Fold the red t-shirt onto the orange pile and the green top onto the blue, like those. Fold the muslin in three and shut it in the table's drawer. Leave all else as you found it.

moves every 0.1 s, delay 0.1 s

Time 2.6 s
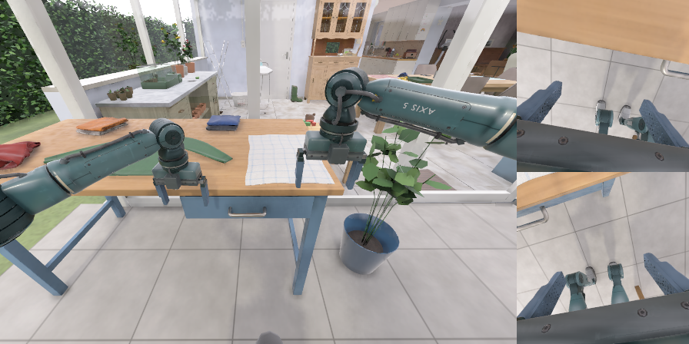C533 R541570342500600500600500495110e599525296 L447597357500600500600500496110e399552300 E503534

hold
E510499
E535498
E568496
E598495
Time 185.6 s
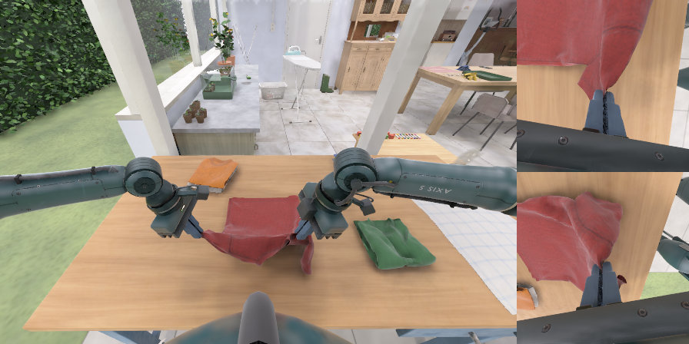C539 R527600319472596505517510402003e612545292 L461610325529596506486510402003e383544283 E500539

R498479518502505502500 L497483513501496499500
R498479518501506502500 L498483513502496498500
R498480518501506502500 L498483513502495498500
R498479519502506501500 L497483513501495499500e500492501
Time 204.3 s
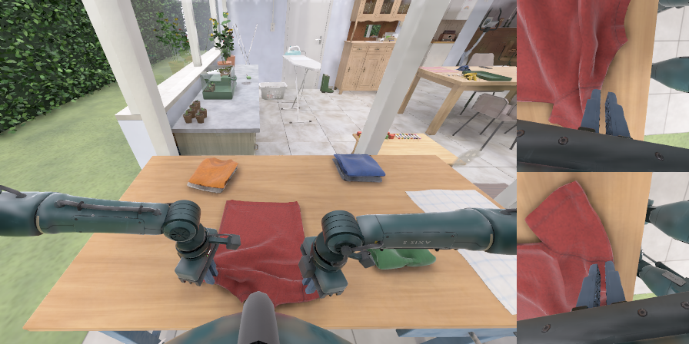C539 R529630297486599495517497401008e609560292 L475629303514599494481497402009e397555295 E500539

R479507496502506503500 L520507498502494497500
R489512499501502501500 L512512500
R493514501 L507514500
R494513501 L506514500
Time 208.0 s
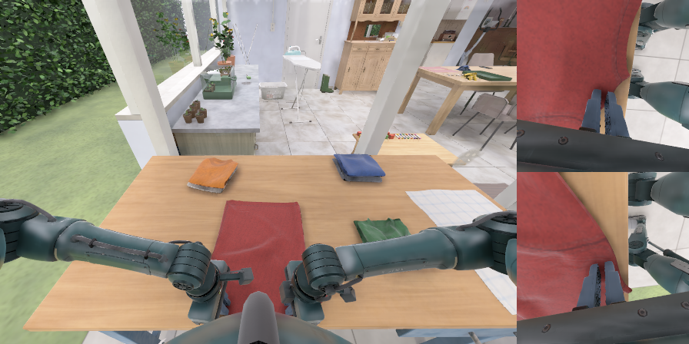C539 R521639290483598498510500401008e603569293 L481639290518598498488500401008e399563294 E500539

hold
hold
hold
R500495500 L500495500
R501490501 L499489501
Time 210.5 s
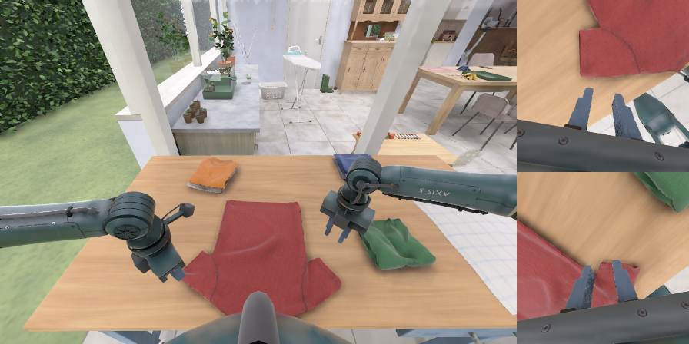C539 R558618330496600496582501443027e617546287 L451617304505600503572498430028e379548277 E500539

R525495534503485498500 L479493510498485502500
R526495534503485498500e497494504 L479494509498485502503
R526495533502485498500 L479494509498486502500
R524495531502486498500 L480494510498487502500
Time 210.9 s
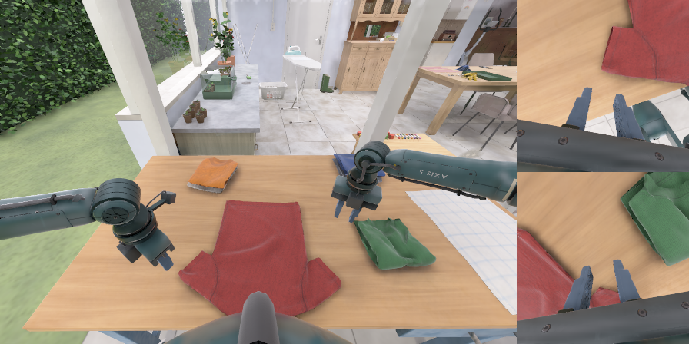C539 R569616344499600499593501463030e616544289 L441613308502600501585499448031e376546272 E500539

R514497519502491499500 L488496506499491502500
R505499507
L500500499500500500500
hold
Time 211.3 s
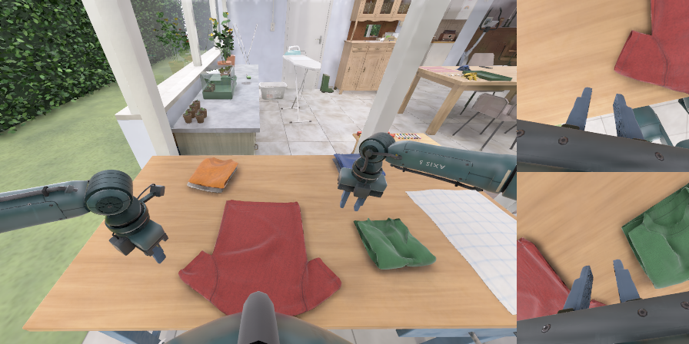C539 R573615350500600500595501470030e615544290 L438612310500600500589500455031e375546271 E500539

hold
R495502502501498499500 L520502500500498500500e511500519
R490503506502497499500 L540503499499495500500
R488504508502497500500 L547504499499495499500
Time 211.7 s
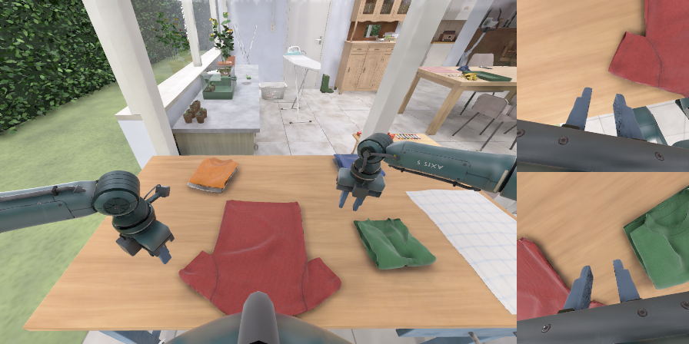C539 R571615351500600502596500472030e613544291 L447613309501600499591499457031e380546278 E500539

R488503508502497500503 L546504498499495499500
R488502508502497499500 L546504497500494499500
R488503508502496499500 L547504498500494499500
R489504507503496500500 L547503499499494499500e536506531
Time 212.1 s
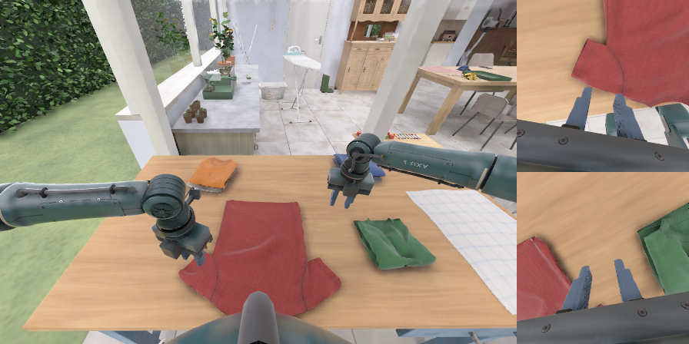C539 R565617354501600505597500477033e610545294 L467615309502600499594498465031e393551294 E500539

R489503507503497500500 L546503498499494499500e538506528
R489502508502497500500 L546504498499495499500e538508524
R488502508502497500500 L546504498499495498500e542508521
R488503508503497500500 L546504498500495498500
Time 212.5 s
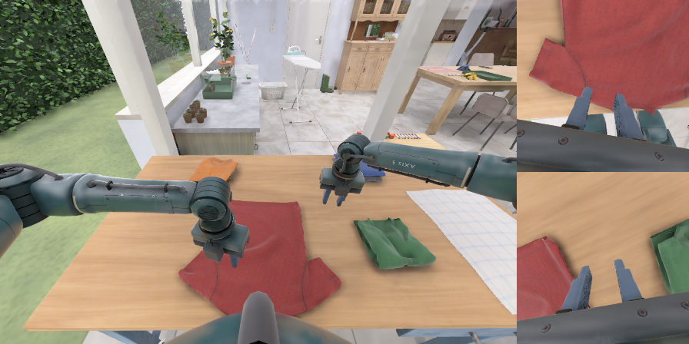C539 R560618357501600508598501482033e606546297 L487616308503600497596496473031e411554305 E500539

R489503507503497499500 L546504498500494499500
R489503507502497499500 L547503498499494499500
R488503508502497500500 L546503498499495499500
R488503508502496500500 L546504498500495499500
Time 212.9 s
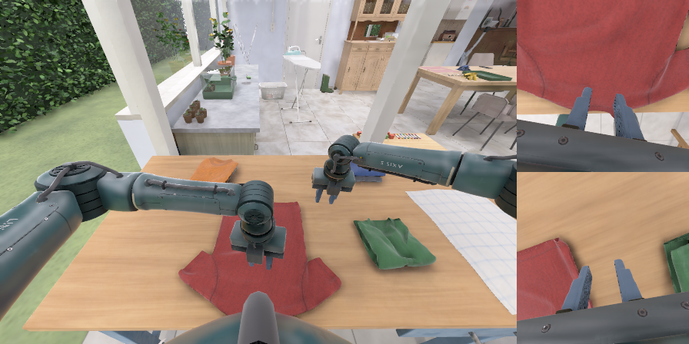C539 R555619361501599512599500487033e603547300 L507618307504600496598495482031e430557310 E500539

R489502508503496500500 L546503498500494499503
R489502507503497500500 L547503498499494498500
R488503507502497499500 L546504498499495498500e543504498
R488503508502497499500 L546504498500495499500e543501496
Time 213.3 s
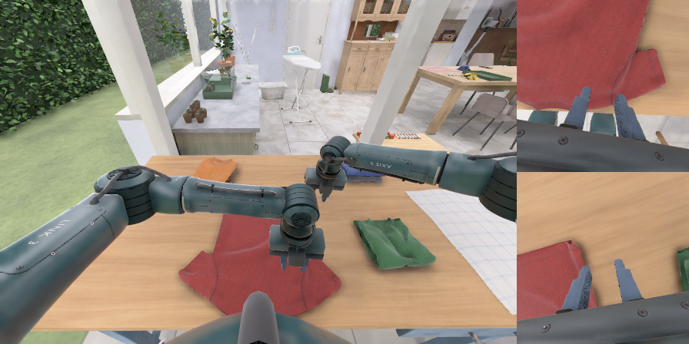C539 R550621364501599515600500492033e598548302 L528620306506600496599494490034e450560311 E500539

R489504508502497500500 L544504499500495499500e542503493
R488509505 L537509498e535505492
R487514503501499500500 L530514498500499499500
R486517501 L526517499
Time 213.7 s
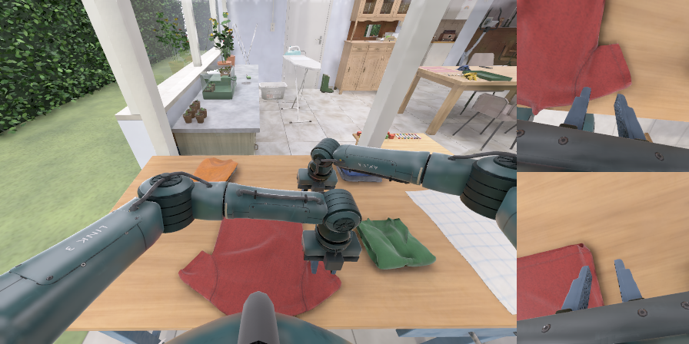C539 R545624367501598517600500495033e594550304 L544624306507600496600493495034e466562307 E500539

R487517502 L525517499
R487517502 L525517498
R488518501 L523517498
R493518501 L514518499
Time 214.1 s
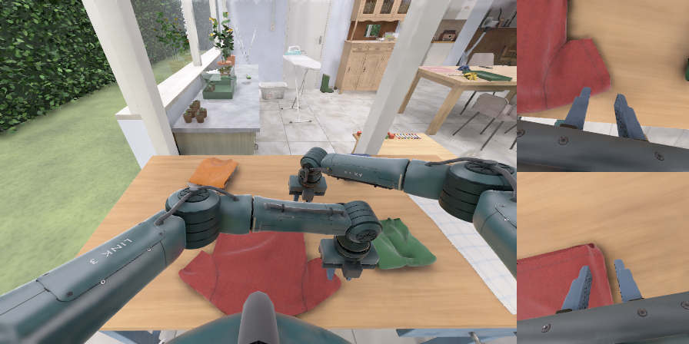C539 R540632367501598517600500495033e588554306 L555631305507600496600493495034e477565301 E500539

R498518500 L505518500
R500514500 L500514500
R500509500 L500509500
R500506500 L500507500
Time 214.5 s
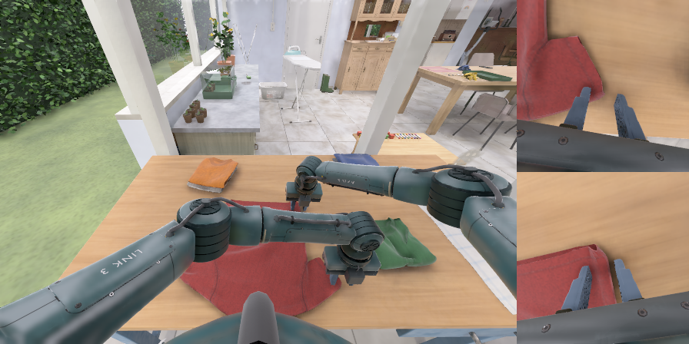C539 R539638367501598518600500495033e586557306 L556637305507600496600493495034e479568299 E500539

R500505500 L500506500
R500503500 L500504500
hold
hold
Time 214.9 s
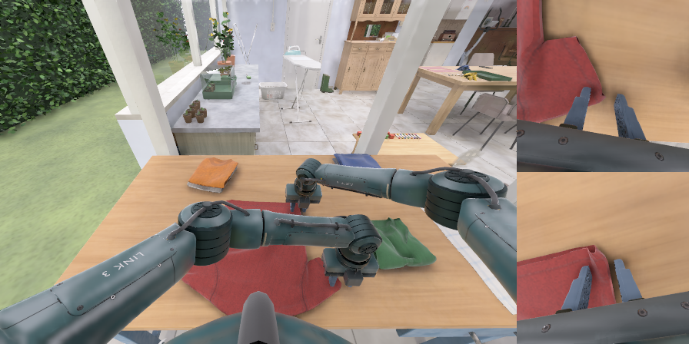C539 R539639367501598518600500495033e586558306 L556639305507600496600493495034e479569299 E500539

hold
R499501500500500500495 L499500500500500500494
R498501500500500500489 L498500500500500500488
R497501500 L497500501
R498501500500500500495 L497500501500500500494
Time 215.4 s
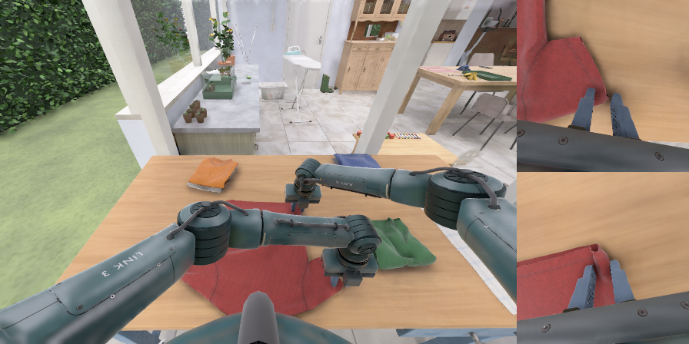C539 R538639367501598518600500495022e585558306 L555639305507600496600493495022e478569299 E500539

R497501500 L498500500
R497501500500500500494 L498500500500500500494
R497501500 L497500500
R498501501500500500496 L497500501500500500497
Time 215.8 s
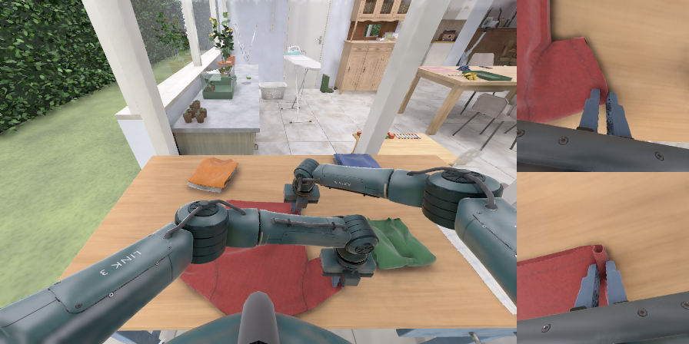C539 R537639367501598518600500495012e585558307 L554639305507600496600492495011e477570300 E500539

R497501501 L498500501
R497501500500500500495 L498500500500500500495
R497501500 L497500500
R497501500
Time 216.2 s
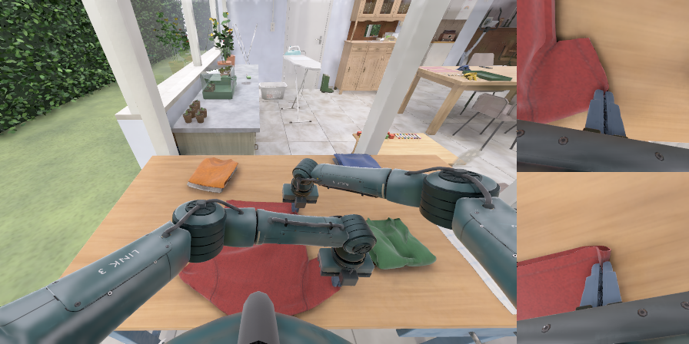C539 R536639368500598518600500495003e584558307 L553639305507600496600492495002e476570300 E500539

hold
L499500500
hold
hold
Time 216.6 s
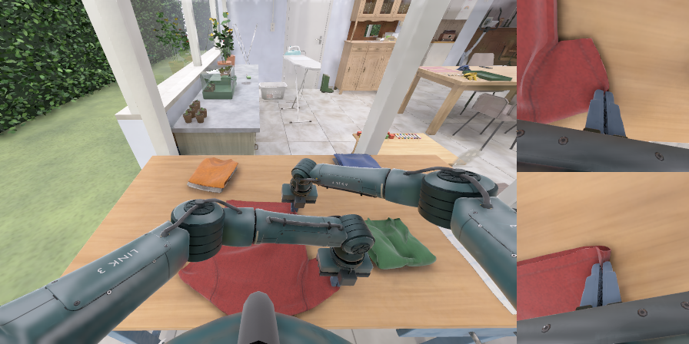C539 R536639368500598518600500495003e584558307 L553639305507600496600492495002e475570300 E500539

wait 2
R499496500500500498500 L498489500500500499500e494493505
R498492500500500496500 L495478500500500497500e486488511
R496489501500500495500 L491475501500500496500e481487513
R496490501500500495500 L489477501500499496500e480491511
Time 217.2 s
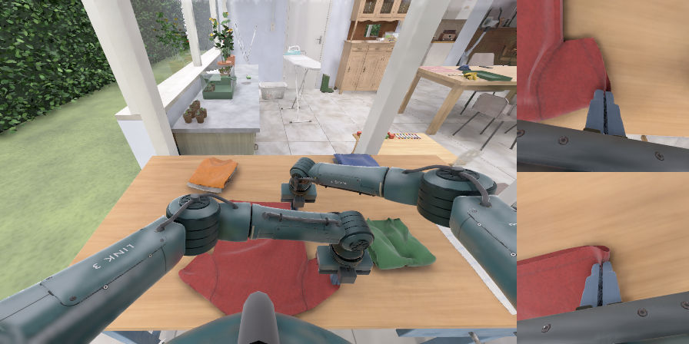C539 R535637367504598518600497495003e582556308 L551633305510599496599489495002e470566304 E500539

R496491501501500496500 L488478501500499496500
R496492501501500496500 L486480500500500497500
R494493500500500495500 L484481500500500497500
R494494500500500495500 L483482501500500496500
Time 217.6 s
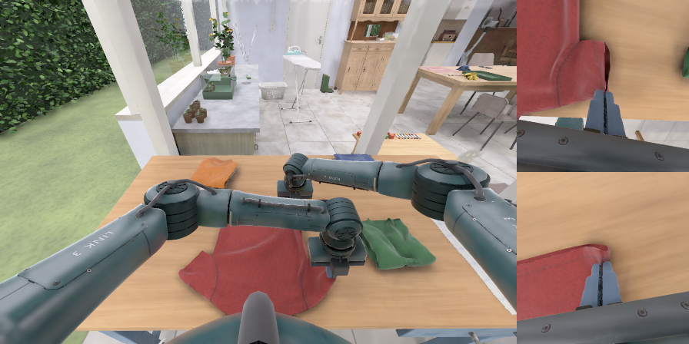C539 R533633368511598519599490495003e578554310 L546624305516599497599484495002e461563308 E500539

R493494501500500496500 L481484501500500496500
R493494501500500496500 L480486501501500496500
R492494500501500495500 L479487501501500497500
R492495501501500495500 L477489501500500497500
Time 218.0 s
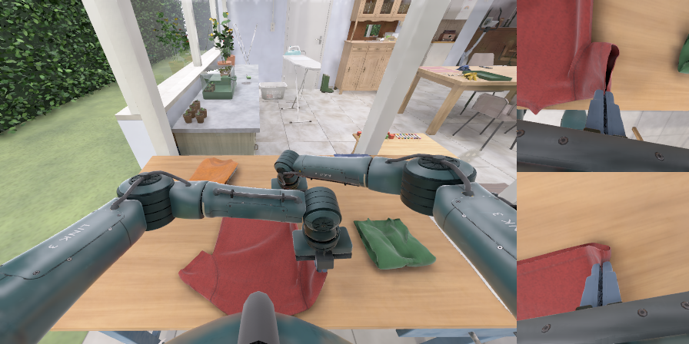C539 R530631368517597519599484495003e573553311 L537617306522598498597478495002e449562310 E500539

R491496501500500496500 L476491501500500496500
R492497500500500496500 L476493501500500496500e469496500
R491497500501500495500 L476495501500500497500
R491497501501500495500 L475496501500500497500
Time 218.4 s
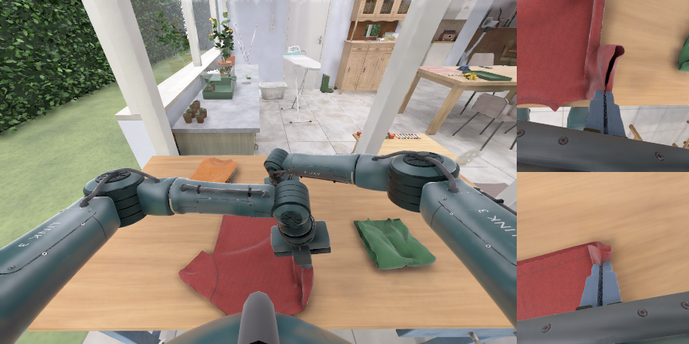C539 R527629368523595519597477495003e567552312 L527613306527596498596473495002e436560310 E500539

R491498501500499496500 L475498501500500496500
R491499501500499496500 L475500501500500496500
R491500501500500496500 L476502501500500496500
R491500500500500495500 L476504502500499496500
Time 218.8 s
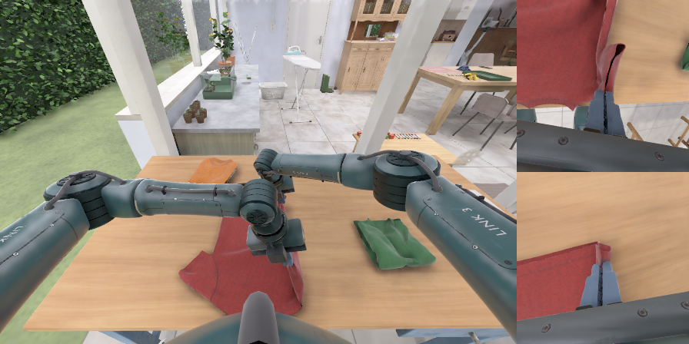C539 R522628369529593520596471496003e560553312 L516613306533594499594467495002e421562307 E500539

R492501500500500495500 L476506502500500497500
R492502501501500496500 L477508501500500497500
R492503501501500496500 L479510501501500496500
R492503500500500495500 L480512501501500496500
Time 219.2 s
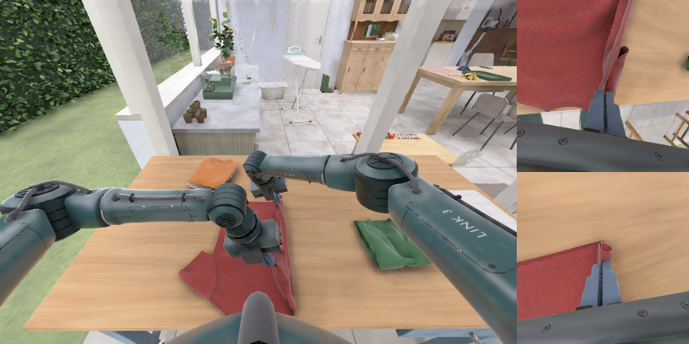C539 R519629369535591521594465495003e552554312 L506615307538593499593462496002e409564301 E500539

R493504500500500495500 L481513501500500496500
R494504501501500496500 L482515501500499496500
R495505501501500496500 L484517500500499496500e481503485
R495505500500499495500 L486518500500500497500
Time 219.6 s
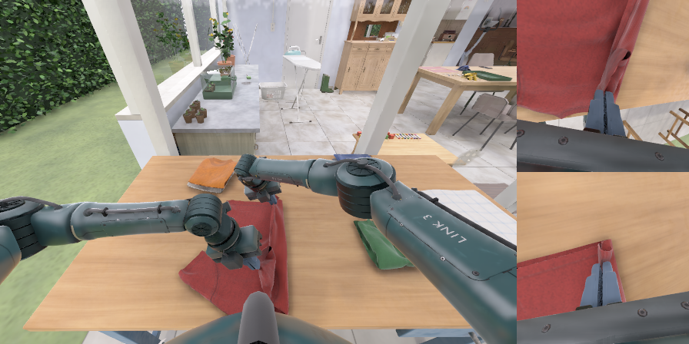C539 R516631369541589521591459495003e544556310 L498622307543590500590457496002e399566294 E500539

R495506500500499495500 L487519501501500497500
R496507500501500496500 L489521501501500496500
R497509500501500496500 L491523500500500496500
R498509500500500496500 L493523501500500496500
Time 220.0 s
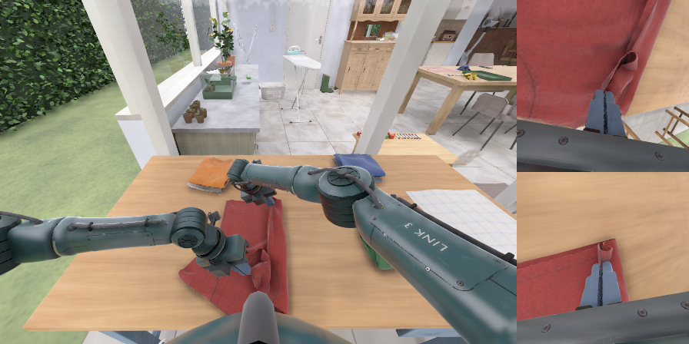C539 R514633369547586522588453495003e536560308 L492630307548588501588452496002e394569288 E500539

R498506500500500497500 L497515500
hold
L500500500
hold
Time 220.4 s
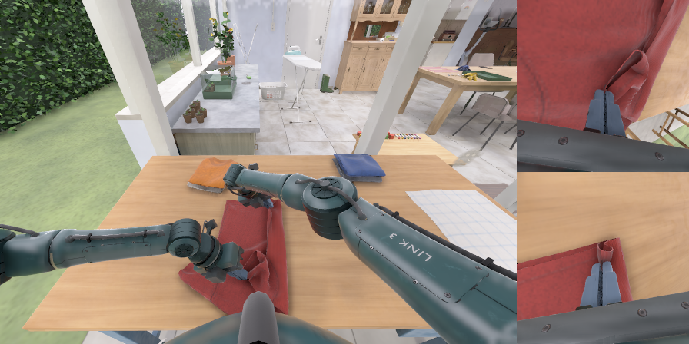C539 R513635369550584522586450495003e533562306 L491635307551586501586450495002e394570286 E500539

hold
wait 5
R499500500500500500510 L498499500500500500510
R498499500500500500520 L496499500500500500520
R496498500 L494498501
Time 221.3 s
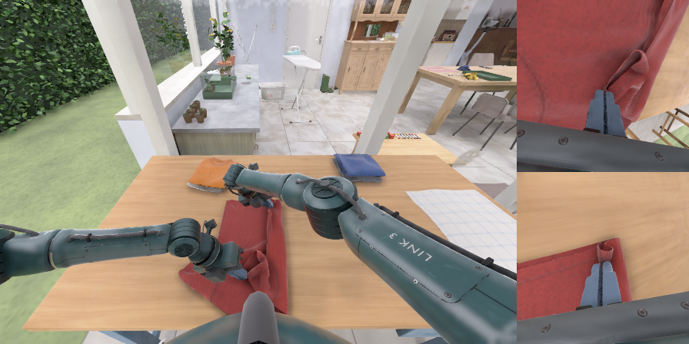C539 R513635369550584522586450495007e532562305 L490635307550586501586450496008e393570286 E500539

R496496500500500500518 L493496501500500500517
R495493500 L490493501
R494488501 L488489500
R497476501 L484479500
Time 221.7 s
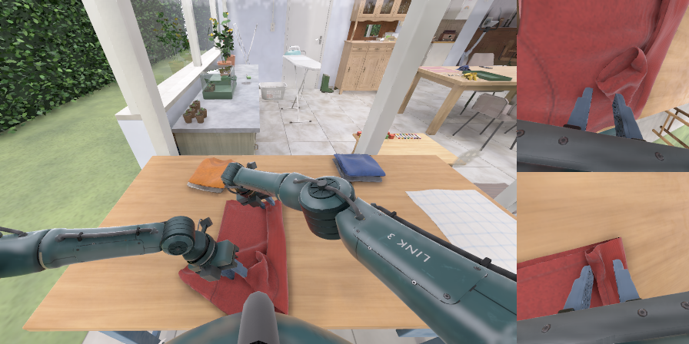C539 R511633369550584522586450495030e531560305 L487633308550586501586450496029e389567283 E500539

R502467498 L481472502
R511475490499501503500 L482479512501500503500
R517488481497501507500 L483491521502500506500
R523495475496501508500 L483497526502499508500e503490508
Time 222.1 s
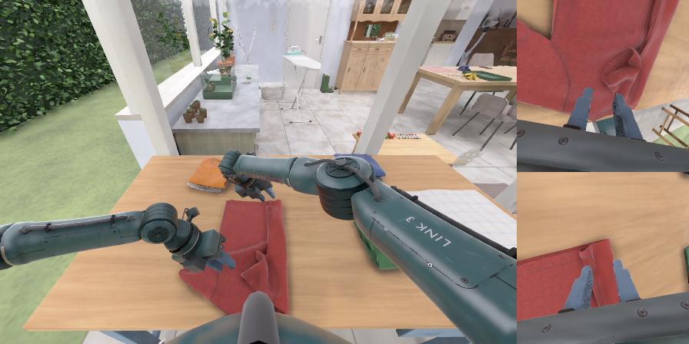C539 R513622367547586521588453496030e546551312 L479624311548588502588452495029e385561282 E500539

R525495470496501509500 L482497530503499509500e504489510
R526494468496501510503 L480496532503499510503e506490511
R527494468495502511500 L480496533503499510500
R527494467495502510500 L480496534503499510500
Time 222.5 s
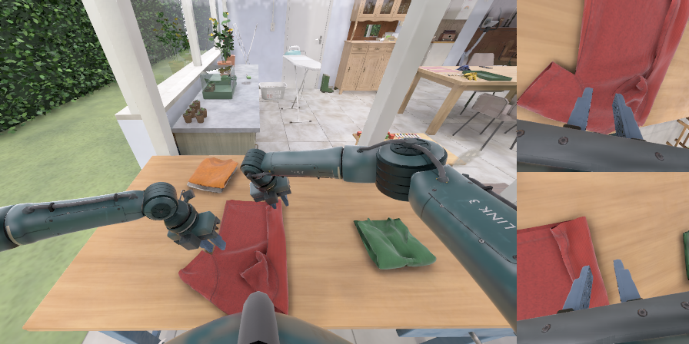C539 R524619354535592516594465497033e571546312 L471622324536593506593465495033e387557286 E500539

R527495467495501510500 L479496533503499510500
R527494468495501510500 L479495533504500510500
R528494468495502510500 L479495533504500510500
R527494468496502510500 L480496533503499510500
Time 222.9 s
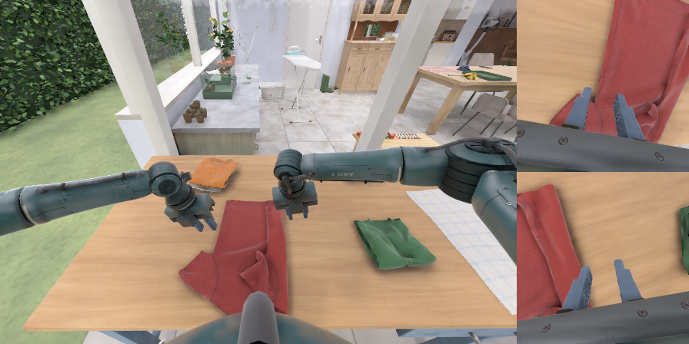C539 R536617340521597509598479497033e593544305 L462620339521597511598479494032e391554290 E500539

R527494467496501510500 L479496533503499510500
R527493467495501510500 L479495532504499510500e510491511
R527493468495501510500 L479495532504499510500e511491511
R521494474496501508500 L483496527503499508500e510495509
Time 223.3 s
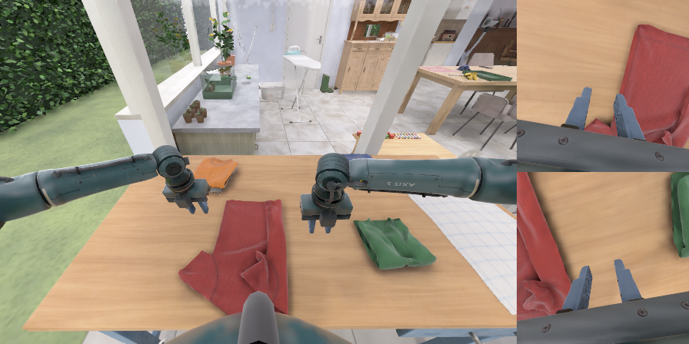C539 R547614325505600503600495496033e613543291 L452618353507599515600494495032e395551295 E500539

R511498487498501504500 L492498514e505496505
Le501500501
hold
hold
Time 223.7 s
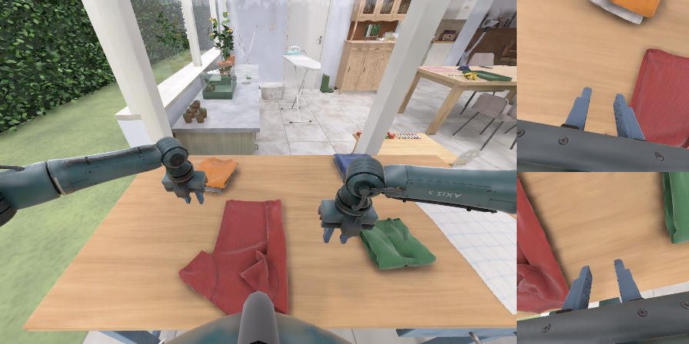C539 R551613320500600501600500495033e617543287 L449617358501599517600499495032e397551296 E500539

hold
R500500500
hold
B501505500
B503513500
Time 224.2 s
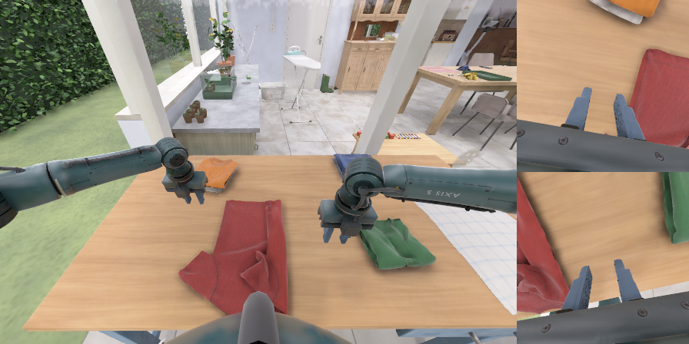C539 R551613320500600500600500495033e616543287 L449617358501598517600499495032e396551296 E500539

B504520500
L498501500 B505523500
B505521500
B504515500
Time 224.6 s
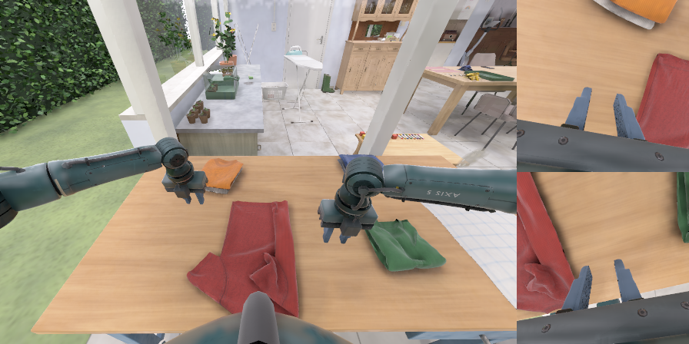C539 R551613320500600500600500495033e616543287 L449617358502598517600499495032e396551296 E500539

hold
hold
hold
hold
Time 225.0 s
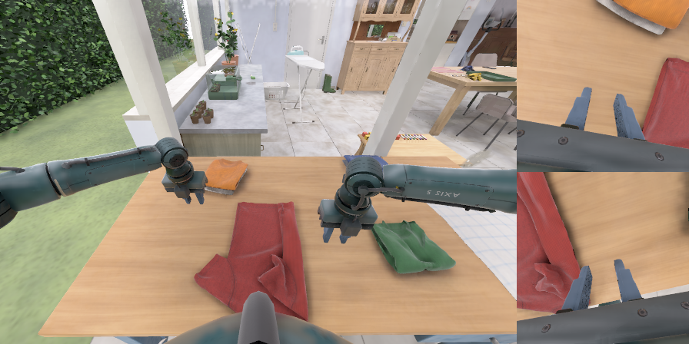C539 R551613320500600500600500495033e617543287 L449617358501598517600499495032e396551296 E500539

hold
hold
hold
R482502497 L506501502
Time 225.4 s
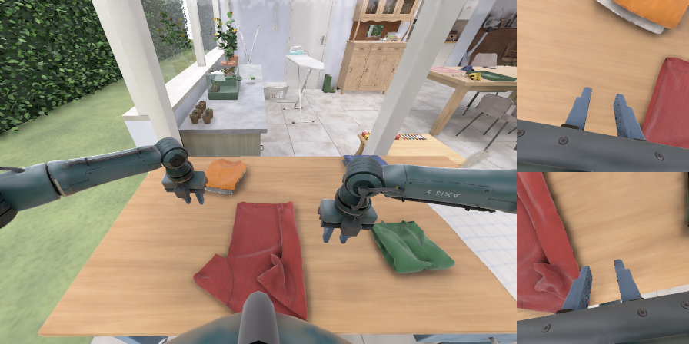C539 R551613320500600500600500495033e617543287 L449617358501599517600499495032e396551296 E500539

R463504494 L512502505
R455505493 L514503506
R456505492 L514502505
R456505492 L514502505
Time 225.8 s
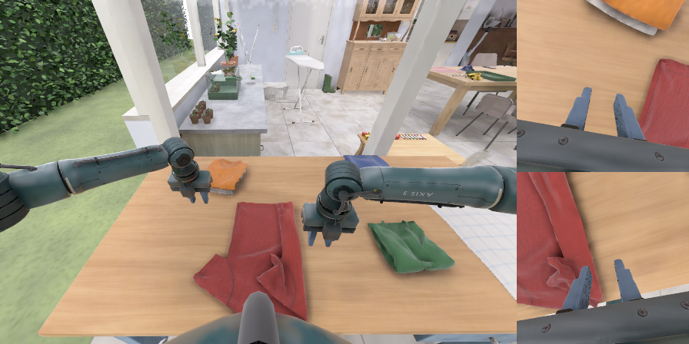C539 R537614318500600500600500495033e605546298 L454618360501599517600499495032e401552299 E500539

R456505493 L515502505
R457505493 L514502506
R457505492e462504518 L514502506
R456505492 L514502505
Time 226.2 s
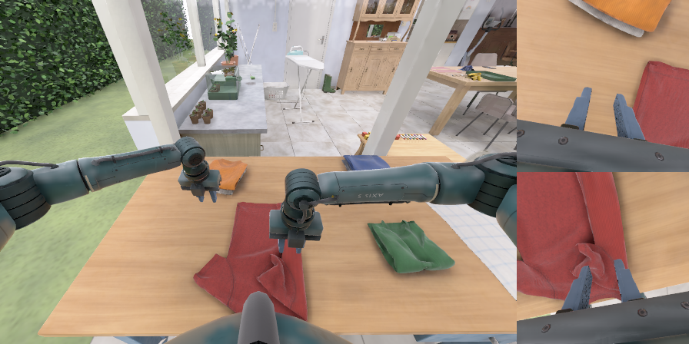C539 R518617315500600501600500495033e588549307 L460619362501599517600499495032e407553302 E500539

R456505493 L514502505
R457505493499500501500 L514502505
R457505492 L515502505
R457504492 L515502506
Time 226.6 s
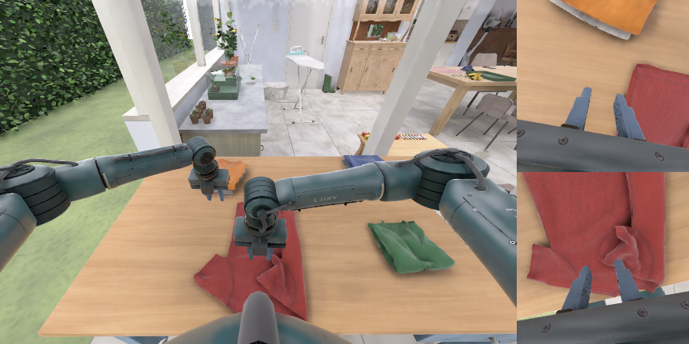C539 R499619312500600500600500495033e570552312 L466620364501599517600499495032e412554305 E500539

R456504492 L514502506
R457505493 L514502505
R458506493 L514503505
R465510496 L514508504500500501500
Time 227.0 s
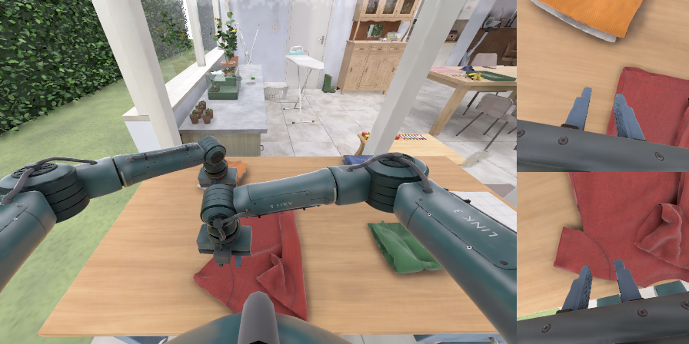C539 R480621308500600500600500495033e551554312 L473621367501599517600499495032e419555307 E500539

R472515499 L514514502e515504504
R475517502 L514518501e514504503
R475517502 L513517501e514508502
R475517501 L513517501e515511501
